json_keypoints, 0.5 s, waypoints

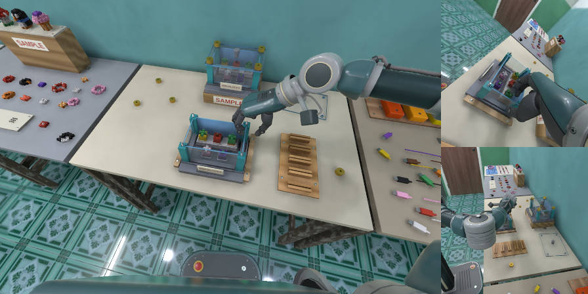R 450 -70 127, 0 5 -100, 16 99 5, 29, tips 15 25 125, 23 69 125, 6 69 125, -10 40 66, -22 39 60. Base. Head 2 57. Camera 123 0 540, 55 2 -84, 4 -100 0
{"arm": {"points": [450.2, -76.1, 246.4, 445.8, -94.8, 125.4, 453.7, -46.1, 127.7], "thumb": [14.7, 24.5, 124.8], "index": [23.3, 68.8, 125.1], "middle": [5.9, 69.1, 125.3], "ring": [-9.8, 40.4, 66.3], "little": [-21.6, 39.2, 59.7]}, "base": [0.0, 0.0, 0.000], "head": [0.038, 0.991]}

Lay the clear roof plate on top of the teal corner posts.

{"arm": {"points": [584.8, -218.0, 235.8, 569.8, -235.7, 115.4, 599.0, -193.8, 116.4], "thumb": [14.8, 23.5, 124.8], "index": [23.3, 69.4, 125.1], "middle": [5.9, 69.8, 125.3], "ring": [-9.9, 40.6, 65.4], "little": [-21.4, 39.4, 59.7]}, "base": [0.0, 0.1, 0.000], "head": [0.036, 0.991]}
